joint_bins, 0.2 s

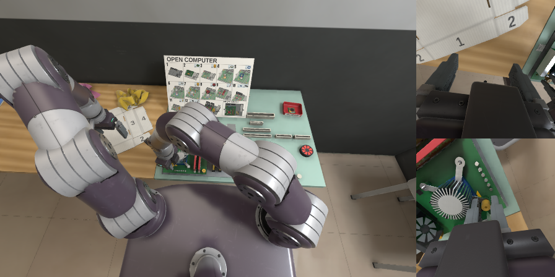R joints -59 45 32 75 0 29 167, 286 184 44, -1 -1 -100, -95 32 0, 21. L joints 37 23 30 94 0 32 -37, 369 426 152, 1 0 -100, 0 -100 0, 94. Torso joints 805. Base. Camera 7 7 807, 48 2 -88, 5 -100 0

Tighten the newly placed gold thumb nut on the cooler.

128 127 128 128 128 127 64 78 128 128 128 128 128 128 128 255 128 128 128 128
